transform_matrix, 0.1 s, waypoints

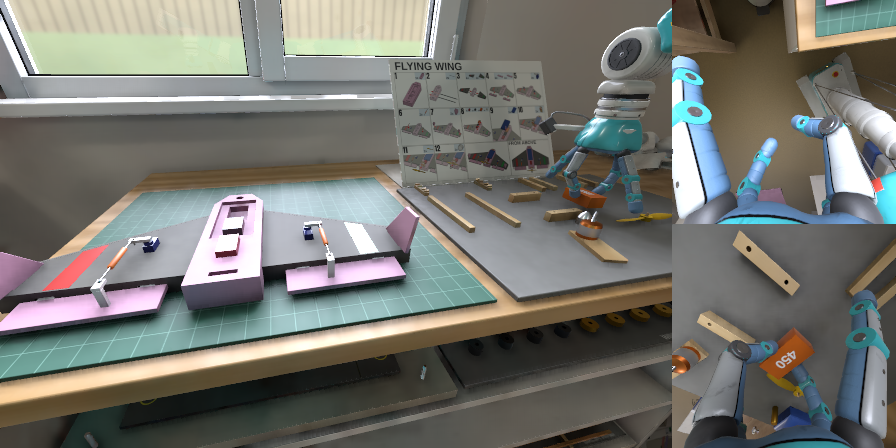R 281 -706 46, -1 0 -100, -51 -86 1, 26, tips 0 -18 123, 86 0 116, 0 22 123, -86 0 116. L 398 253 196, 0 0 -100, 24 -97 0, 26, tips 0 20 123, 96 0 108, 0 -19 123, -93 0 111. Base. Head -36 28. Camera 152 -54 232, 72 -52 -46, -58 -81 0
right matrix: 0.862 -0.507 -0.014 0.281 -0.507 -0.862 -0.002 -0.706 -0.011 0.009 -1.000 0.046; gripper: 0.026; thumb: 0.000 -0.018 0.123; index: 0.086 0.000 0.116; middle: 0.000 0.022 0.123; ring: -0.086 0.000 0.116
left matrix: 0.971 0.240 -0.001 0.398 0.240 -0.971 -0.001 0.253 -0.001 0.001 -1.000 0.196; gripper: 0.026; thumb: 0.000 0.020 0.123; index: 0.096 0.000 0.108; middle: 0.000 -0.019 0.123; ring: -0.093 0.000 0.111
base: 0.000 0.000 0.000
head: -0.621 0.481

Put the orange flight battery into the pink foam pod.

right matrix: 0.861 -0.508 -0.014 0.287 -0.508 -0.862 -0.002 -0.695 -0.012 0.009 -1.000 0.090; gripper: 0.012; thumb: 0.000 -0.013 0.121; index: 0.086 0.000 0.117; middle: 0.000 0.015 0.121; ring: -0.087 0.000 0.115
left matrix: 0.971 0.240 -0.001 0.398 0.240 -0.971 -0.001 0.254 -0.001 0.001 -1.000 0.196; middle: 0.000 -0.020 0.123; ring: -0.095 0.000 0.109
base: -0.001 0.000 0.000
head: -0.619 0.481
